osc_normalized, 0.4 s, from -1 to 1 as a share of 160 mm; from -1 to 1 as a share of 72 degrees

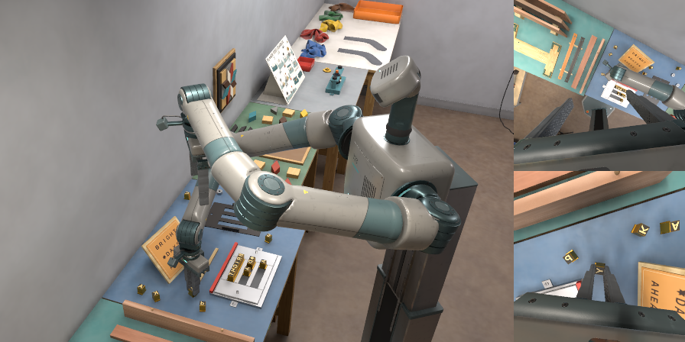R 593 -203 30, 0 0 -100, 53 -85 0, 19. L 569 -103 544, 0 0 -100, 0 -100 0, 128. Base. Camera 729 989 1359, -23 -79 -57, -96 26 3

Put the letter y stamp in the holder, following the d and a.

[-0.045, -0.002, 0.245, 0.001, -0.001, -0.087, 1.00, 0.000, 0.000, 0.000, 0.000, 0.000, 0.000, -1.00, 0.000, 0.000, 0.000]
